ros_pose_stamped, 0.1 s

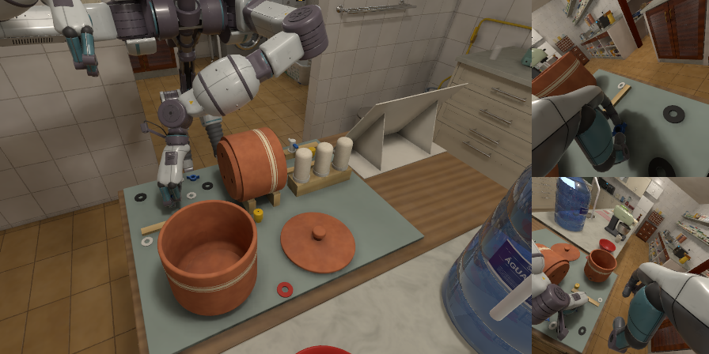R 535 -335 400, 1 -1 -100, 100 0 1, 29, tips 24 24 133, 25 92 135, 9 54 93. L 623 -232 25, 0 1 -100, -92 38 0, 7, tips 24 -38 133, 27 -75 135, 9 -55 79. Base. Camera 1314 -276 656, -68 35 -64, 44 90 2
right_pose: {position: {x: 0.5352, y: -0.3347, z: 0.4000}, orientation: {x: 0.708, y: 0.706, z: 0.000, w: 0.004}}
right_gripper: {position: 0.0287}
right_thumb: {thumb_x: 0.0238, thumb_y: 0.0241, thumb_z: 0.1330}
right_index: {index_x: 0.0245, index_y: 0.0920, index_z: 0.1352}
right_middle: {middle_x: 0.0085, middle_y: 0.0543, middle_z: 0.0928}
left_pose: {position: {x: 0.6230, y: -0.2322, z: 0.0249}, orientation: {x: -0.556, y: 0.831, z: 0.002, w: 0.004}}
left_gripper: {position: 0.0072}
left_thumb: {thumb_x: 0.0243, thumb_y: -0.0376, thumb_z: 0.1325}
left_index: {index_x: 0.0267, index_y: -0.0755, index_z: 0.1350}
left_middle: {middle_x: 0.0087, middle_y: -0.0549, middle_z: 0.0789}
base: {forward: 0.0000, left: 0.0000, turn_left: 0.000}

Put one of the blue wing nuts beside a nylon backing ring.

right_pose: {position: {x: 0.5354, y: -0.3345, z: 0.3999}, orientation: {x: 0.708, y: 0.706, z: 0.000, w: 0.004}}
right_gripper: {position: 0.0286}
right_thumb: {thumb_x: 0.0239, thumb_y: 0.0244, thumb_z: 0.1330}
right_index: {index_x: 0.0246, index_y: 0.0919, index_z: 0.1345}
right_middle: {middle_x: 0.0085, middle_y: 0.0544, middle_z: 0.0926}
left_pose: {position: {x: 0.6230, y: -0.2322, z: 0.0199}, orientation: {x: -0.556, y: 0.831, z: 0.002, w: 0.004}}
left_gripper: {position: 0.0000}
left_thumb: {thumb_x: 0.0252, thumb_y: -0.0439, thumb_z: 0.1304}
left_index: {index_x: 0.0277, index_y: -0.0695, index_z: 0.1326}
left_middle: {middle_x: 0.0088, middle_y: -0.0549, middle_z: 0.0788}
